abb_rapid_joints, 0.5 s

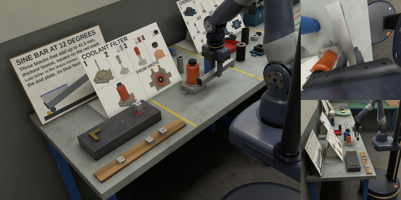R joints 4 20 114 -2 46 -94, 378 -27 106, 0 -3 -100, -100 -3 0, 25. Torso joints 527. Base. Camera -366 861 787, 67 -48 -57, -64 -76 -12
MoveAbsJ [3.9,20.1,113.7,-2.1,46.3,-94.3], vmax, fine, tool0;
g_MoveTo 24.9;
Set_torso [526.6];
Set_base [0.0,0.0,0.0];

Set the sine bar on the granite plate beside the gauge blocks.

MoveAbsJ [-19.1,17.8,109.1,-4.9,54.7,-69.3], vmax, fine, tool0;
g_MoveTo 13.8;
Set_base [0.1,-0.2,0.0];
